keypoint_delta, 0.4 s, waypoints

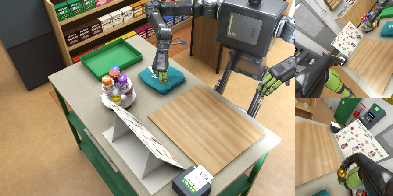R 33 955 1037, 1 100 -1, -20 -1 -98, 24, tips 15 26 124, 23 65 125, 7 66 125, -10 42 56, -22 41 51. L 440 753 748, 0 100 0, 97 -1 23, 96, tips 15 12 123, 21 -106 124, 4 -106 125, -13 -107 122, -28 -104 102. Base. Camera 1955, -4 73 69, 100 6 0

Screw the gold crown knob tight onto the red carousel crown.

R350435510504500482489500519t501513497i499494498m500494498r500500500l501499501 L500500500 B500500500
